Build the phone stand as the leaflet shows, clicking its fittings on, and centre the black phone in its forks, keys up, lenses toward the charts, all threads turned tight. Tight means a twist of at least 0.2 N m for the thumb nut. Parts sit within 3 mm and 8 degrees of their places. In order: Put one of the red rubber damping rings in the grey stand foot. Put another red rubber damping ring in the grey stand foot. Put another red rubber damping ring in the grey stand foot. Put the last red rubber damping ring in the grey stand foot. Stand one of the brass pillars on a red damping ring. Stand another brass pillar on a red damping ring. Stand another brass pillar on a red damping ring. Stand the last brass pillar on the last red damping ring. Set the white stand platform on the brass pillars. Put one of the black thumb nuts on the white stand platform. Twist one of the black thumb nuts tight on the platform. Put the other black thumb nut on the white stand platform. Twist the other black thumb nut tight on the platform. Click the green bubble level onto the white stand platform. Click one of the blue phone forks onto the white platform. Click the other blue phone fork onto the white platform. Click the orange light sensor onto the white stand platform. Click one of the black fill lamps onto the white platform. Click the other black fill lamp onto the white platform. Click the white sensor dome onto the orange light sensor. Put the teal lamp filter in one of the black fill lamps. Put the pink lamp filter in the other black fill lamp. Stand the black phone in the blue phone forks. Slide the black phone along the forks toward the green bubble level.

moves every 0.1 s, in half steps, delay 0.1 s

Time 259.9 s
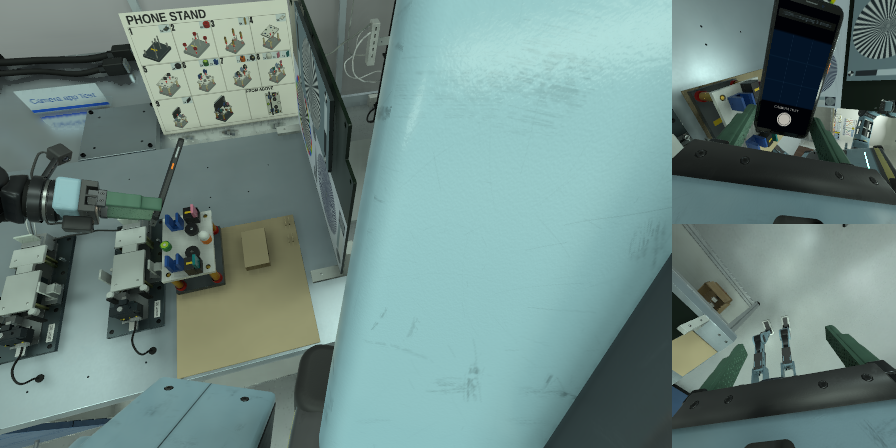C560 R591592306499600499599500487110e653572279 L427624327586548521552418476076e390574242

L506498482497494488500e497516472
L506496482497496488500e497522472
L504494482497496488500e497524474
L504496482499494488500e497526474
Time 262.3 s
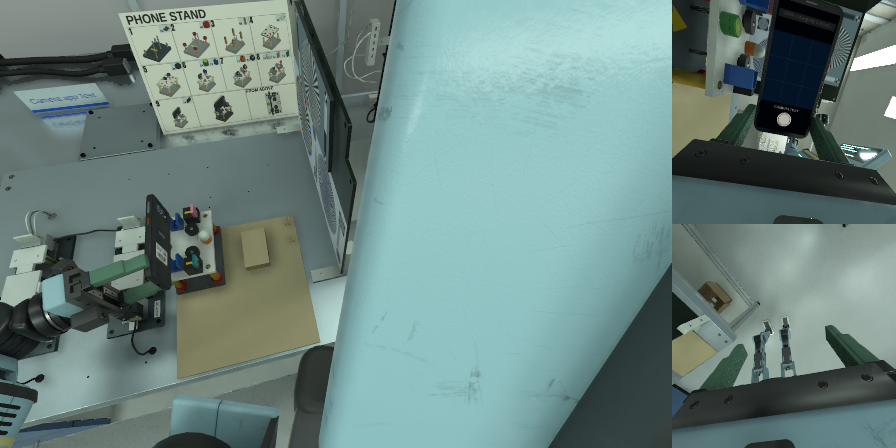C560 R591592306499600499599500487110e653572279 L433627301589501545501400501076e402613202

L500500500
L502504501500502500500
L502512501
L501516502500502500500
L500520500
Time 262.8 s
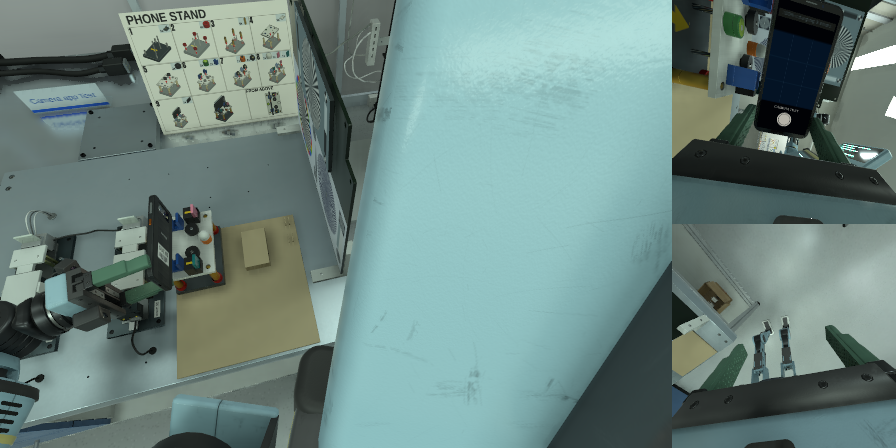C560 R591592306499600499599500487110e653572279 L434629301590501544501400501076e401613204

L500520500
L500520500
L500518500502500501500
L500514500
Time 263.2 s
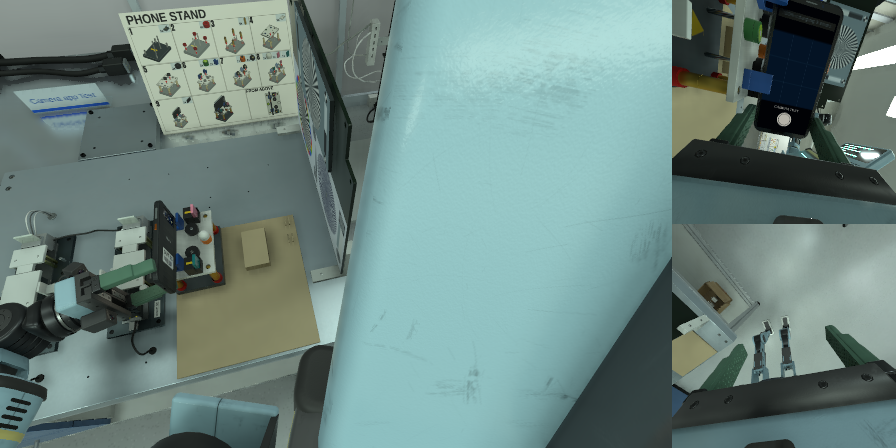C560 R591592306499600499599500487110e653572279 L434633301590501543501400501076e401614205

L500506500
L500502500
hold
hold
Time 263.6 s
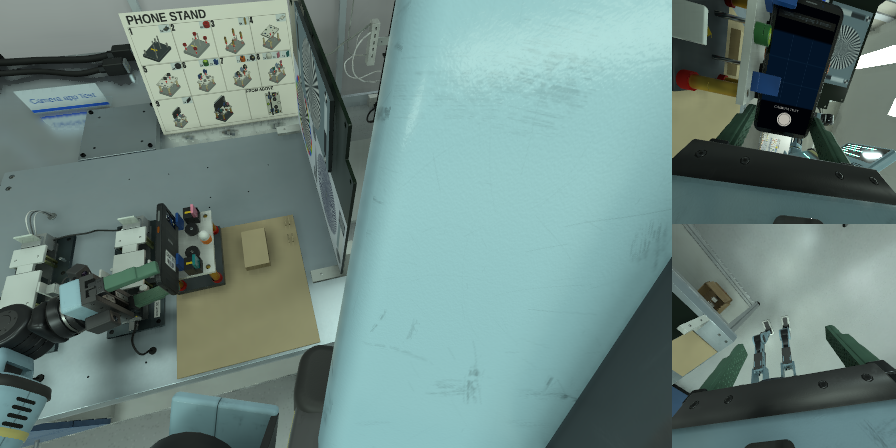C560 R591592306499600499599500487110e653572279 L434635301590501543501400501076e401615205

hold
L500500500500500500514
L500500500500500500510
hold
hold
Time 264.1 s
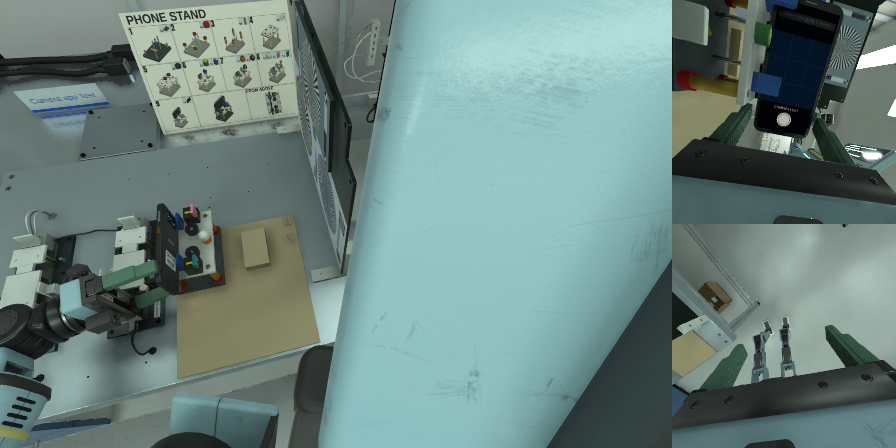C560 R591592306499600499599500487110e653572279 L434635301590501543501400501086e401615205

L501500496
L502500491
L505500480
L510500466
